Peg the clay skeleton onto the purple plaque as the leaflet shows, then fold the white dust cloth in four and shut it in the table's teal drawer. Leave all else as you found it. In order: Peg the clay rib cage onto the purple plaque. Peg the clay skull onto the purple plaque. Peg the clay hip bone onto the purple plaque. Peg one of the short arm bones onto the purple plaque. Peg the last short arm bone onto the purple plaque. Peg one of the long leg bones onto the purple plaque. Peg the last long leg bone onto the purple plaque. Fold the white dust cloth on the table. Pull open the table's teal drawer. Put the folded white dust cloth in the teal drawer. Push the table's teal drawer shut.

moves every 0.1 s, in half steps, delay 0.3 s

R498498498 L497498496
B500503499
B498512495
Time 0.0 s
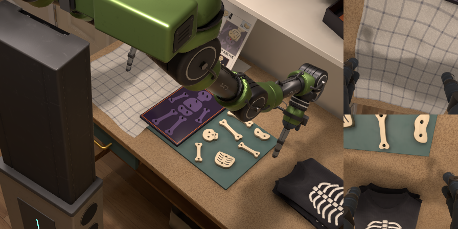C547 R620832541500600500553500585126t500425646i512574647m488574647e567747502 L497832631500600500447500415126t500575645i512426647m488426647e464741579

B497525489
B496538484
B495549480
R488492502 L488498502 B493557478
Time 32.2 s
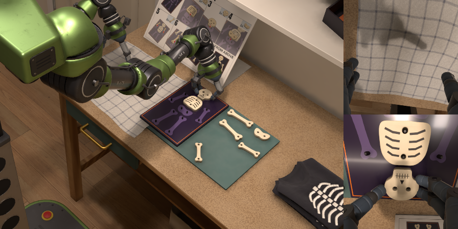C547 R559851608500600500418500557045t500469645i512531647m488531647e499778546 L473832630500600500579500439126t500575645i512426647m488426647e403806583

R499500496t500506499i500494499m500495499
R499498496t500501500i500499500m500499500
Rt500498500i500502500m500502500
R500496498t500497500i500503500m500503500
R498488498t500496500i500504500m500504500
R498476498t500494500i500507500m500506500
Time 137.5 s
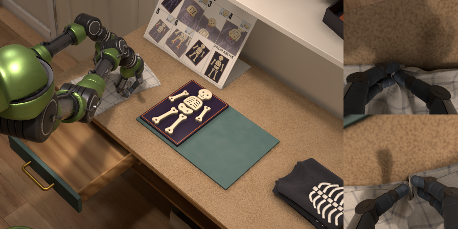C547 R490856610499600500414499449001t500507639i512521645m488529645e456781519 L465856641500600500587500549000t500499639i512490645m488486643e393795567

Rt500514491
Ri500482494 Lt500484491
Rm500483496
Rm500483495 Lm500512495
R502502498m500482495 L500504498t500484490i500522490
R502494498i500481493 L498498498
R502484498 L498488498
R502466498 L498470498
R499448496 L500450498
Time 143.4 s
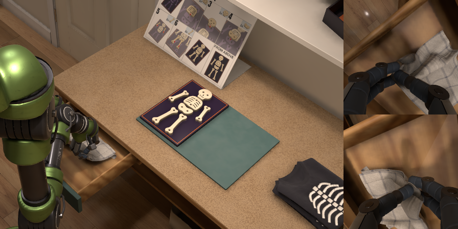C547 R457867544506600506416508447000t500510638i512520645m488523645e440811445 L426868569506600506599494509000t500499640i512490646m488487644e338808510

R475530474502500500500 L475530474
R485518484 L485518483
hold
hold
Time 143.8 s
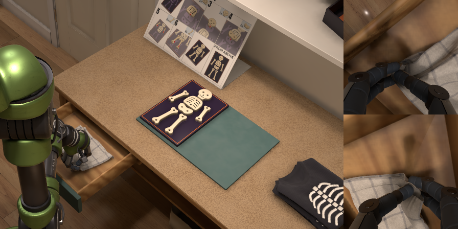C547 R451875537507600507416509447000t500510638i512520645m488523645e441811439 L420876563507600507599493509000t500499640i512490646m488487644e332805505

hold
hold
hold
hold
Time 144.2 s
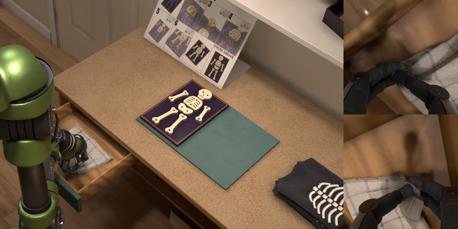C547 R449878535507600507416510447000t500510638i512520645m488523645e441811437 L418878561507600507599492509000t500499640i512490646m488487644e330804504

L500500502
hold
hold
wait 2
R502500502t500509493i500483494m500486495 L500502502t500486491i500520490m500511495
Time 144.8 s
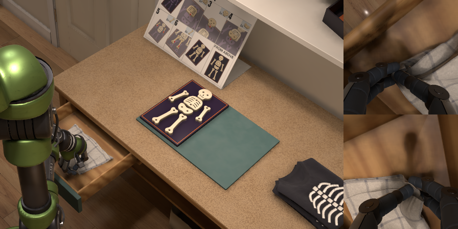C547 R449878535507600507416509447000t500510638i512520645m488523645e441811437 L418878561507600507599492509000t500499640i512490646m488487644e330804504

R506500501t500492502i500492498m500492499 L503504504t500502499i500506496m500502499
R507500503t500471507i500502501m500500501 L503504506t500521504i500490500m500491502
R507498505t500466507i500506501m500503501 L505502505t500526505i500484501m500487503
R505496505t500467506i500509502m500505502 L505498505t500529505i500482501m500487503
R505494505t500483502i500506501m500504501 L505496505t500515502i500490501m500493501
R505490503t500494500 L505490503t500506501
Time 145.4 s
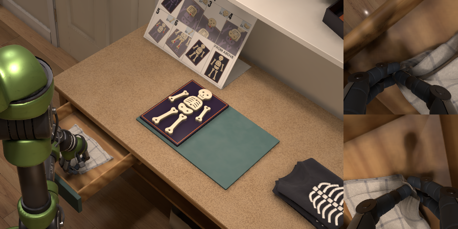C547 R450878535507600507416509447000t500502640i512518645m488521645e441811438 L418879561507600507599492509000t500502640i512490645m488486644e331805504

R502484502 L502484502t500499500
R500472500 L502472500t500499500
R500460500 L500458500
R500442500 L500440500
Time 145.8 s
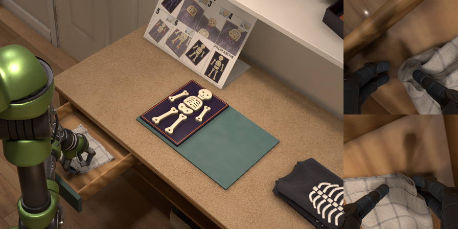C547 R451877536507600507416509447036t500472646i512526647m488525647e441811438 L419879562507600507599492509036t500528645i512474647m488475647e331805505

R500426498 L500426498
R500412498 L500414498
R500406498 L498406498
R500404498 L498402498
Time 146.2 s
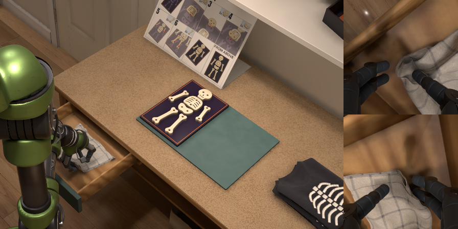C547 R451871537507600507416510447036t500473645i512526647m488526647e441811438 L419873562507600507599492509036t500527645i512474647m488474647e331805504

R500406498 L498406500
R500420498 L500420500
R498440500 L500440500
R498464500 L500464498
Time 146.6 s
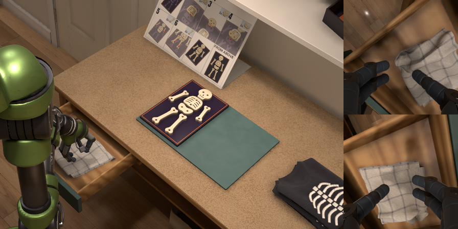C547 R451857536507600507416510447036t500473645i512526647m488526647e441811438 L419858562507599507599492509036t500527645i512474647m488474647e330804503

hold
hold
hold
hold
